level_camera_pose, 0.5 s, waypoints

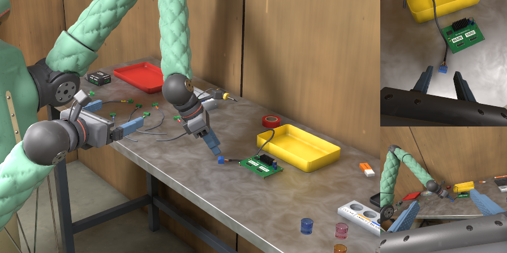R -164 567 1272, 57 7 82, 81 10 -58, 110. L 69 835 1640, 52 86 0, 0 0 -100, 46. Camera 888, 0 43 91, 100 1 0
R459642568557507582581510442110 L517709660552586500500500400046

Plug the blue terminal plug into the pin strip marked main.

R459642568557507582581509442110 L521717660552586500499501400046
